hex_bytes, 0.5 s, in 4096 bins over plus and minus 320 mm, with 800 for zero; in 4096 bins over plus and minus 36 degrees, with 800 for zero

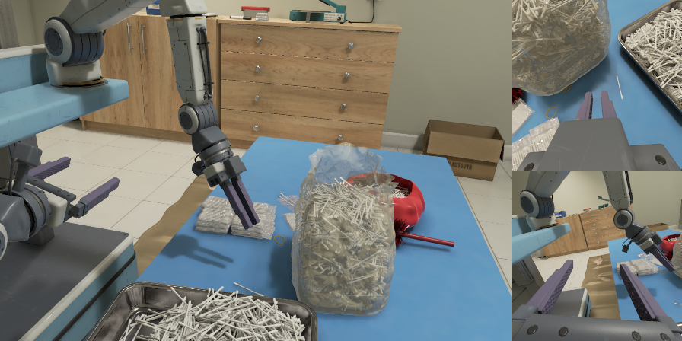R -270 278 627, 19 7 98, 93 30 -20, 80. L 4 427 748, 48 80 -36, -60 1 -80, 14. Camera 543, 1 39 92, 100 -4 0

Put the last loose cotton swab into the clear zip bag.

8008008008008008000007A990691E858837768D3F
